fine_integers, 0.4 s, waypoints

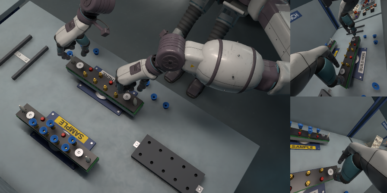R 751 -151 159, 0 -1 -100, 81 -58 0, 21, tips 21 29 153, 22 87 154, 9 54 92. L 727 97 151, 2 0 -100, -73 68 -1, 21, tips 21 -29 153, 22 -87 155, 9 -54 92. Base. Camera 1088 429 1058, -36 -27 -89, -63 78 2
75142,-15144,15941,27873,14300,-141,2128,2131,2902,15334,2243,8722,15423,893,5418,9238,72725,9749,15110,-12501,28638,-52,2091,2140,-2897,15327,2248,-8665,15461,870,-5392,9224,0,0,0

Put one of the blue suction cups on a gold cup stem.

73785,-18931,16045,24159,20021,-140,2106,2097,2942,15340,2232,8711,15423,891,5428,9261,64899,14135,8644,-12505,28619,69,2165,2154,-2831,15337,2247,-8732,15454,867,-5401,9247,11,3,2
